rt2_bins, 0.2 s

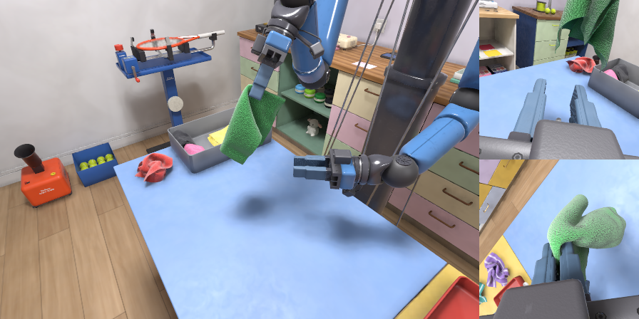R 514 -45 360, 57 12 -81, -46 -77 -44, 8. L 464 64 194, 71 -70 -6, -71 -71 -1, 30. Base. Camera 850 402 607, -42 -66 -62, -83 56 -3

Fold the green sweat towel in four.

0 126 134 134 129 125 129 241 136 126 128 119 122 134 174 128 128 128
